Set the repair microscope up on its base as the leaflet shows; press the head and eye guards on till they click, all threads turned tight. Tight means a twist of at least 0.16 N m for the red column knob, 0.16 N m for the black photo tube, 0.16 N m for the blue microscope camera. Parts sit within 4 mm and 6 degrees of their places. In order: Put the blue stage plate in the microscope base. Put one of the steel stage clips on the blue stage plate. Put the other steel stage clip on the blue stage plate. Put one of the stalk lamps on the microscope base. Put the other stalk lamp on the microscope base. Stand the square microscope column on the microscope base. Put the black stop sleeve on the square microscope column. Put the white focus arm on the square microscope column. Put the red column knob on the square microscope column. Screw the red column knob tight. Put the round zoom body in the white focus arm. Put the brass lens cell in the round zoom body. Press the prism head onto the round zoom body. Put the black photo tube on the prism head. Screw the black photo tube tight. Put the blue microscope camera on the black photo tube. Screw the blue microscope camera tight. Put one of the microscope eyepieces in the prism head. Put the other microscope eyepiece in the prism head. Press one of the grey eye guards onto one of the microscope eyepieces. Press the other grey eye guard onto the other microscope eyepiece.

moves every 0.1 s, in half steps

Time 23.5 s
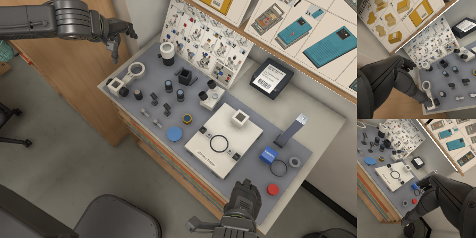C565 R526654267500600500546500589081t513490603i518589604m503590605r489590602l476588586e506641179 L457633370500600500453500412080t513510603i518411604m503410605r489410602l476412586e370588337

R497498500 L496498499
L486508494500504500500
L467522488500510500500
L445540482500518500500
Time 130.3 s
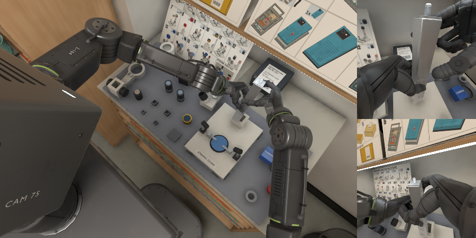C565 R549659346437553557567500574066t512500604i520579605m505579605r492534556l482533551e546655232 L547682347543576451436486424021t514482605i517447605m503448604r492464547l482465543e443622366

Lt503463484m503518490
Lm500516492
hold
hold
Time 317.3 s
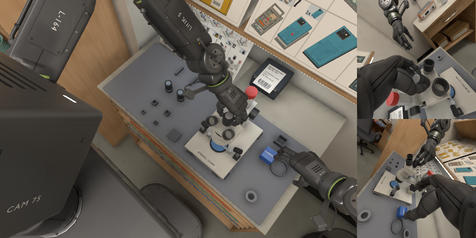C565 R564662289490598518451480585066t512500604i520578605m505578605r492534555l482533550e571592195 L529656325501600501420500560028t516482605i521441605m503442605r492464547l482465543e464557353

R509598560488476491500e536540616 L497496499t500503499i501496500m500496500
R510604562488474491500e529544623 Lt498508499i500494500m501492500r500501503l500501503
R511606564488474488500 L497494499t497506500i499495500m502494500
R511606564488474488500 L496480500t497503500r500502506l501502505
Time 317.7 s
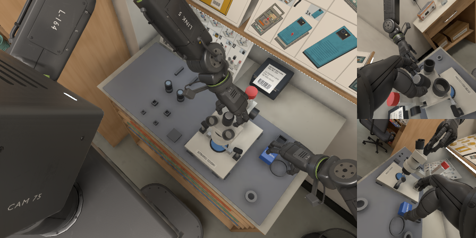C565 R567680300492599509438488578066t512500604i520578605m505579605r492534555l482533550e577599215 L529655325501600501420500560040t514488604i521435605m504435605r492465549l482466545e464556353

R510602562489476486500 L496460500i499499500r500501503l500500503
R507592557490478487500 L493450507l500500503
R507580550491480489500e483550602 L486450516499498498500r500500502l500500501
R505564539494484490500 L476464538497494495500l500500501e449490524
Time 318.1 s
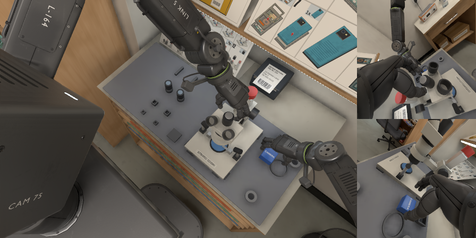C565 R569696309497600502428496569066t512500604i520578605m505579605r492534555l482533550e576609233 L528648327502600501420501560040t513488604i520434605m505435605r492466553l482466548e461551351

R504548530495488491500 L466480563495490491500l500500501e428516551
R501530521 L452496586492486491500r500500502e404542573
L436508602491484489500e384558578
L417514602492482486500e363568575
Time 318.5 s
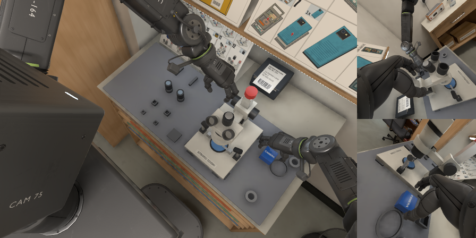C565 R570701312499600500425500566066t512500604i520578605m505579605r492534555l482533550e574613242 L522647339507600497416507554040t513488604i520434605m505435605r492466555l481466549e445555362

L398516590491482485500l501501501e341574562
R498498497 L382516568491480485500e325582544
L373516545492480486500e312590522
L376516527493482488500e317592500
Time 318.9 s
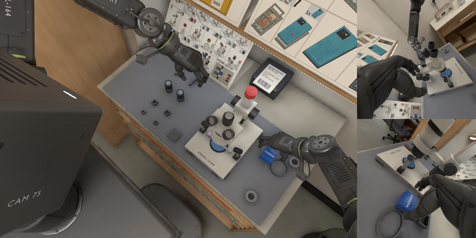C565 R570701312500600500425500566066t512500604i520578605m505579605r492534555l482533550e574613242 L501650353518598493411519542040t513487604i520434605m505435605r492466555l482467550e416568371

L387514518495484489500e335590479
L407510510496488490500e366578469
L430506505496492493500e400566467
L456504501e439542477
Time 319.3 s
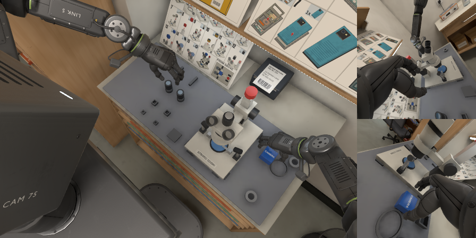C565 R569701312500600500425500566066t512500604i520578605m505579605r492534555l482533550e574613242 L487651355524597492410525536040t513487604i520434605m505435605r492466555l482467550e390582367

Le469520488
hold
hold
hold
hold
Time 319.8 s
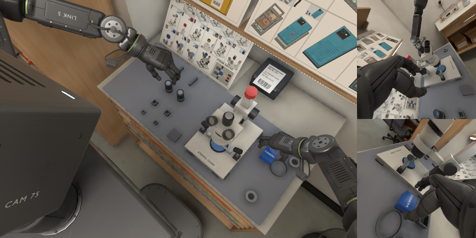C565 R570701312500600500425500566066t512500604i520578605m505579605r492534555l482533550e574613242 L485652355524597491410526535040t513487604i520434605m505435605r492466555l482467550e387585365

hold
hold
hold
L500498496
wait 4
L499498498
hold
hold
R501516497t500506500i500495500m500495500
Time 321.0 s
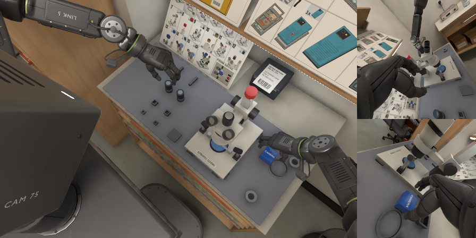C565 R570701312500600500425500566066t512500604i520578605m505578605r492534555l482533550e574613242 L485652355524597491410526535040t513488604i520434605m505435605r492466555l482467550e387585365

R501534497
R500542496t500506500i500495500m500495500
R501536497502498499500t500506500i500495500m500495500
R500524496t500505500i500495500m500495500
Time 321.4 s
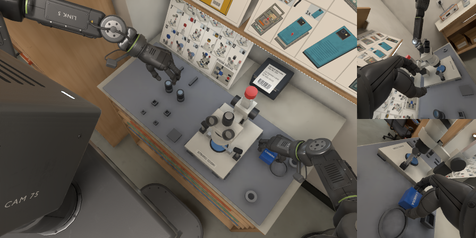C565 R570708312500600500425500566052t512507604i520572605m505572605r492534555l482533550e572618243 L485652355524597491410526535040t513487604i520434605m505435605r492466555l482467550e387585365

Rt500505500i500495500m500495500
Rt500505500i500495500m500495500
Rt500505500i500495500m500495500
R499498498t500504500i500495500m500495500
Rt501500500i500499500m500499500
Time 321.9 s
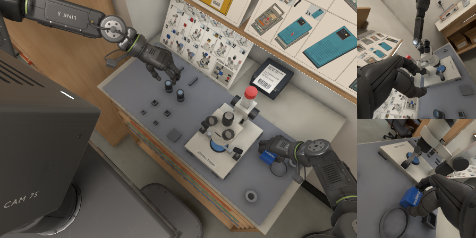C565 R570708312500600500424500565042t512512604i520566605m505566605r492534555l482533550e571619243 L485652355524597491410526535040t513487604i520434605m505435605r492466555l482467550e387585365

Rt501508499i499497499m500497499r500500499l500500499
Rt501517497i499493499m500494498r500500497l500500498
Rt501522496i499490499m500491498l501500498
Rl501500498
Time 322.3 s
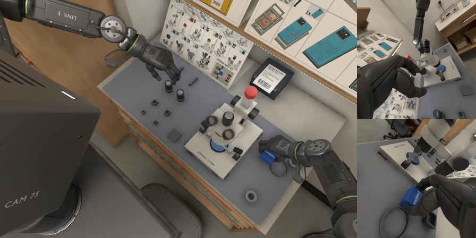C565 R570709312500600500424500565039t513514604i520566605m505566605r492534553l482533549e571619243 L485652355524597491410526535040t513487604i520434605m505435605r492466555l482467550e387585365

Rt501521495i499488498m500489497r500500498l501500498
Rr500500498
R499486498r500500498l500500498
R499462498r500500498l500500498
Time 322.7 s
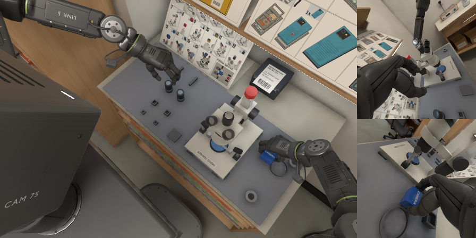C565 R570708312500600500424500565039t512514604i520565605m506566605r492534551l483533547e571619243 L485652355524597491410526535040t513487604i520434605m505435605r492466555l482467550e387585365

R497432499
R494404499502502499500r500500498l500500498e525432475 L498498497
R491384501e524418471
R488372500502502499500e522412470
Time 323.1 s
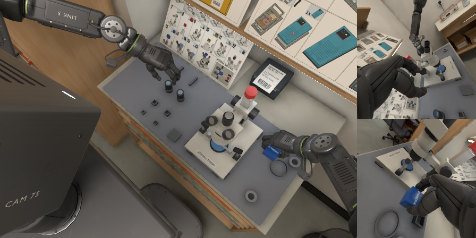C565 R570697312501600501425500566039t512514604i520565605m506565605r492534549l482533544e575608239 L485652355524597491410526535040t513487604i520434605m505435605r492466555l482467550e387585365

R480366503r499501499l500501499e516416469
R473366505500502500500e511416472
R464366506500502500500e505420478
R454370509e501422486
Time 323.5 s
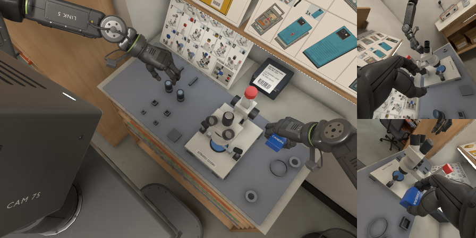C565 R565672313502600502426500567039t512514604i520565605m506565605r491535548l482534543e578594234 L485652355524597491410525535040t513487604i520434605m505435605r492466555l482467550e386585365

R443374514503502501500t502521495r500501499l500501499e497426488
R431382517e493426500
R421390520
R409400523502500499500
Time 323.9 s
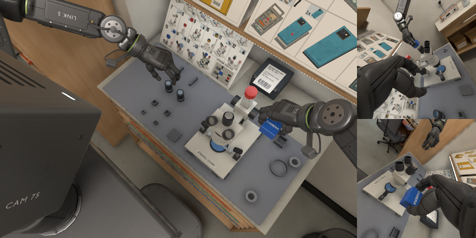C565 R555652317502600503426500568039t512514604i520565605m506565605r491535547l482535543e577581232 L485652355524597491410525535040t513487604i520434605m505435605r492466555l482467550e387585365

R401418526
R395440527502502499500e479442543
R398464525e477450551
R410486522e477460554
